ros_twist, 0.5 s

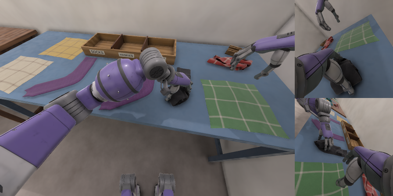R 486 -359 142, 0 0 -100, 66 75 0, 62, tips 15 9 124, 21 86 125, 4 86 125, -13 86 121. L 472 -138 20, 4 -10 -99, -35 93 -11, 93, tips 15 7 125, 21 -99 126, 4 -103 126, -13 -101 121. Base. Head 0 54. Camera 196 0 374, 59 0 -81, 0 -100 0

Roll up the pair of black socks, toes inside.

right_twist: {linear: {x: 0.000, y: 0.000, z: 0.000}, angular: {x: 0.00, y: 0.00, z: 0.00}}
right_gripper: {position: 0.062}
right_thumb: {thumb_x: 0.000, thumb_y: 0.000, thumb_z: 0.000}
right_index: {index_x: 0.000, index_y: 0.000, index_z: 0.000}
right_middle: {middle_x: 0.000, middle_y: 0.000, middle_z: 0.000}
right_ring: {ring_x: 0.000, ring_y: 0.000, ring_z: 0.000}
left_twist: {linear: {x: -0.004, y: 0.011, z: 0.001}, angular: {x: -0.03, y: -0.02, z: 0.00}}
left_gripper: {position: 0.075}
left_thumb: {thumb_x: 0.001, thumb_y: -0.018, thumb_z: -0.001}
left_index: {index_x: 0.000, index_y: 0.013, index_z: 0.001}
left_middle: {middle_x: 0.000, middle_y: 0.017, middle_z: 0.000}
left_ring: {ring_x: 0.000, ring_y: 0.019, ring_z: 0.001}
cmd_vel: {linear: {x: 0.000, y: 0.000}, angular: {z: 0.000}}
head: {pan: 0.00, tilt: 0.00}
